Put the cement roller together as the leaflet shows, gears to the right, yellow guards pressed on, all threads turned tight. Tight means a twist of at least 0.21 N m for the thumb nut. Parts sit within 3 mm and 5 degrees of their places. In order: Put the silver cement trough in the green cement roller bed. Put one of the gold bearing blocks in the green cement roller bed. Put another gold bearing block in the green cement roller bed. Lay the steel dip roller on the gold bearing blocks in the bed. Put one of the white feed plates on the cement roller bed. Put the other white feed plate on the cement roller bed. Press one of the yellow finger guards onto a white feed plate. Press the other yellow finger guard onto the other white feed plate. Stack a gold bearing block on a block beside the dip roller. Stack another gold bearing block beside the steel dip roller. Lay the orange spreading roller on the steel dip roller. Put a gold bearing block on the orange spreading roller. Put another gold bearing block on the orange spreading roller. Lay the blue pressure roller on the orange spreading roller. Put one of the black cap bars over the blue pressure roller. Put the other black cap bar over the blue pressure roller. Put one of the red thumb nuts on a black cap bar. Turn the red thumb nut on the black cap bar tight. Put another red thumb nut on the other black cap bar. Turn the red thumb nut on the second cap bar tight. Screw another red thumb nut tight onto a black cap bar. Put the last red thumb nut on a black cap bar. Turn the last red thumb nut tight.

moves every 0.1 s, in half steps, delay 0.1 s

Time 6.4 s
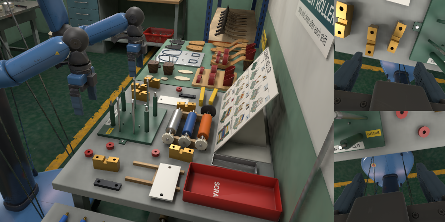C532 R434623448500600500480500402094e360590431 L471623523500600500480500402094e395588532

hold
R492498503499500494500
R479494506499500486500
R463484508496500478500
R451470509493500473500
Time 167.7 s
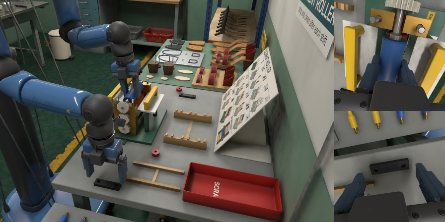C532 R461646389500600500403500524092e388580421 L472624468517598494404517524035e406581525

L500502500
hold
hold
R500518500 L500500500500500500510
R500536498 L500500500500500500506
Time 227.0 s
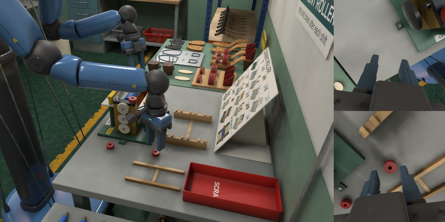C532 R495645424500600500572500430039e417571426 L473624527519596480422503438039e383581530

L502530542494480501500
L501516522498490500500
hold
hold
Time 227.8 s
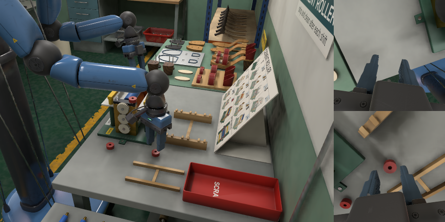C532 R495645423500600500572500430039e417570426 L473630534521596480431500428039e383580529

R500540500
R500530500502500500474
R500516500
hold
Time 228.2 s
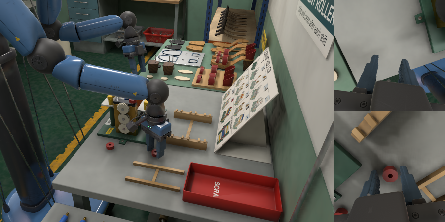C532 R495653424499600500572501430039e420569426 L473630535521596480431500428039e383580529

hold
hold
hold
R500496500
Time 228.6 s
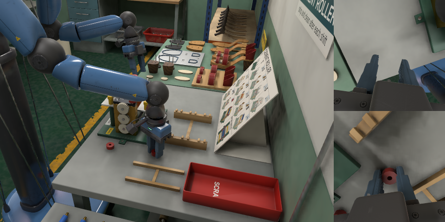C532 R495653424500600501572501430027e420569426 L473630535521596480431500428039e383580529

R501474504500498500500
R501448510500494500500
R500426528500486500500
R501412548500476500500
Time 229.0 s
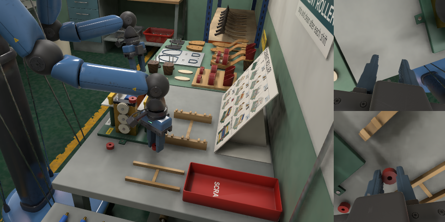C532 R495643427500600501576500435027e416571427 L473630534521596480431500428039e383580529

R503406564500468500500
R504404574500464500500
R503410580500460502500
R500422587500458502500
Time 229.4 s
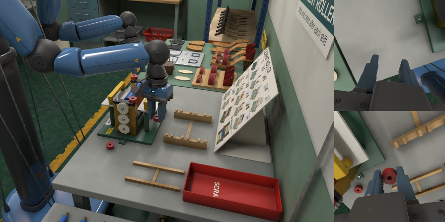C532 R496623442500600500590500457027e416571433 L473630535521596480431500428039e383581529

R489442594500458500500
R478462602500456500500
R471474611500454500500
R470480615502452500500
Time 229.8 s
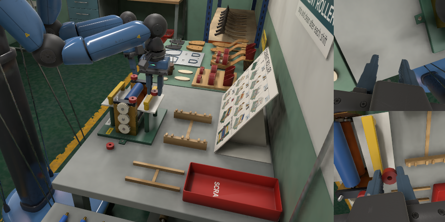C532 R492613461500600500599500486027e417570439 L473630534521596480431500428039e383581529

R471486613502452502500
R476492602500456502500
R483498579500466500500
R489502554502478500500
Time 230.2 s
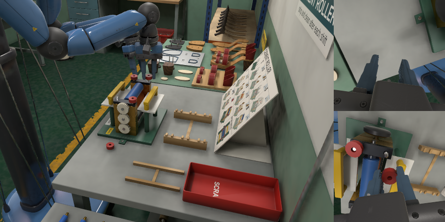C532 R486611487500600499597500523027e416568450 L473630535521596480431500428039e383580529

R494502527502488500500
hold
hold
R500500498
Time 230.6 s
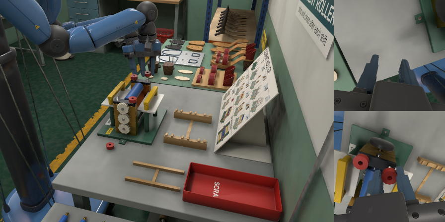C532 R485611490500600500596500528027e416567452 L473630534521596480431500428039e383580529

R500502500
R500510500
R500516498
R500518498
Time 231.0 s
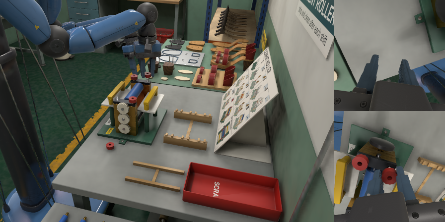C532 R485613490500600500596500528027e416567452 L473630535521596480431500428039e383580529

R500518500500508500500
R500512500500544500500
R500502500500584500500
R500502500500602500500
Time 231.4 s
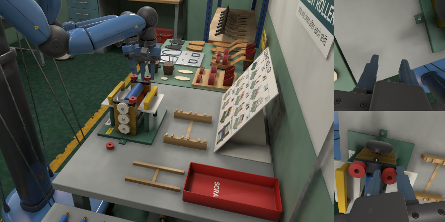C532 R485615490500600500600500505027e416567451 L473630534521596480431500428039e383580529

R500502500500598500500
R498502500500560500500
hold
hold
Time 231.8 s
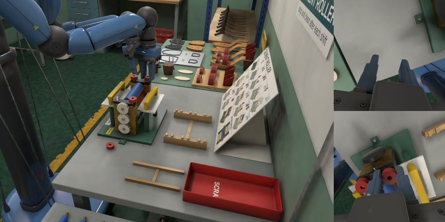C532 R485615490500600500587500450027e416568451 L473630534521596480431500428039e383580529

R498502500500500500500
R498502500500500500510
R498502500500500500504
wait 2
R497500496
